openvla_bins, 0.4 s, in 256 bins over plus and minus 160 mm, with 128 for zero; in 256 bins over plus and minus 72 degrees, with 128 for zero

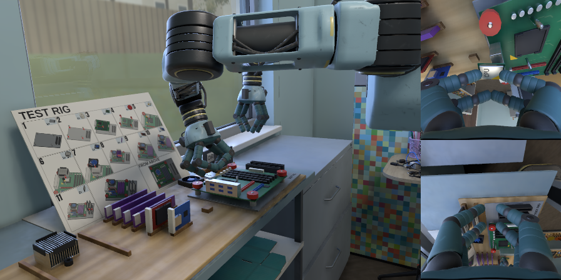R 129 -39 1095, -2 99 11, 81 8 -58, 17, tips 19 -17 131, 19 16 132, -19 17 131, -19 -17 131. L 11 85 811, 33 93 -14, 77 -18 61, 23, tips 19 19 109, 19 -20 110, -19 -6 108, -19 7 108. Base. Camera 342, -5 -97 -22

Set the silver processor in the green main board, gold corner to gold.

128 128 128 128 128 128 39 128 128 128 128 128 128 128 128 128 128 128 128 135 123 151 131 189 141 18 128 128 128 128 128 128 128 128 128 128 128 128 128 128 128
